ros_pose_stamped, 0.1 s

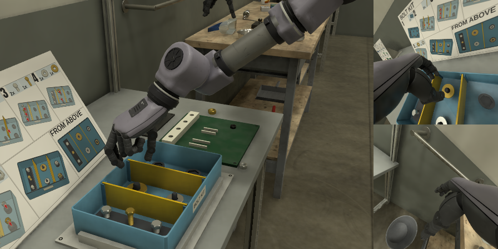R 390 -270 242, 0 0 -100, 100 0 0, 96, tips 15 -12 123, 26 105 124, 5 106 125, -16 106 122, -40 102 103. L 276 629 101, 1 0 -100, -77 -64 -1, 43, tips 15 -18 124, 23 -75 125, 5 -76 125, -11 -40 66, -27 -37 59. Base. Camera -91 1225 513, 35 -83 -44, -92 -38 0
right_pose: {position: {x: 0.3905, y: -0.2700, z: 0.2423}, orientation: {x: 0.708, y: 0.706, z: 0.001, w: 0.001}}
right_gripper: {position: 0.0960}
right_thumb: {thumb_x: 0.0150, thumb_y: -0.0120, thumb_z: 0.1231}
right_index: {index_x: 0.0259, index_y: 0.1054, index_z: 0.1244}
right_middle: {middle_x: 0.0050, middle_y: 0.1063, middle_z: 0.1253}
right_ring: {ring_x: -0.0161, ring_y: 0.1062, ring_z: 0.1217}
right_little: {little_x: -0.0397, little_y: 0.1020, little_z: 0.1032}
left_pose: {position: {x: 0.2760, y: 0.6287, z: 0.1011}, orientation: {x: -0.906, y: 0.423, z: -0.006, w: 0.002}}
left_gripper: {position: 0.0427}
left_thumb: {thumb_x: 0.0146, thumb_y: -0.0179, thumb_z: 0.1242}
left_index: {index_x: 0.0231, index_y: -0.0755, index_z: 0.1252}
left_middle: {middle_x: 0.0050, middle_y: -0.0758, middle_z: 0.1254}
left_ring: {ring_x: -0.0113, ring_y: -0.0401, ring_z: 0.0658}
left_little: {little_x: -0.0270, little_y: -0.0374, little_z: 0.0593}
base: {forward: 0.0000, left: 0.0000, turn_left: 0.000}

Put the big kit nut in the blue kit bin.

right_pose: {position: {x: 0.3904, y: -0.2703, z: 0.2424}, orientation: {x: 0.708, y: 0.706, z: 0.001, w: 0.001}}
left_pose: {position: {x: 0.2759, y: 0.6284, z: 0.1008}, orientation: {x: -0.906, y: 0.423, z: -0.006, w: 0.002}}
left_gripper: {position: 0.0431}
left_thumb: {thumb_x: 0.0149, thumb_y: -0.0181, thumb_z: 0.1242}
left_index: {index_x: 0.0233, index_y: -0.0756, index_z: 0.1251}
left_middle: {middle_x: 0.0050, middle_y: -0.0756, middle_z: 0.1255}
left_ring: {ring_x: -0.0116, ring_y: -0.0402, ring_z: 0.0653}
left_little: {little_x: -0.0274, little_y: -0.0377, little_z: 0.0586}
base: {forward: -0.0048, left: -0.0138, turn_left: 0.000}
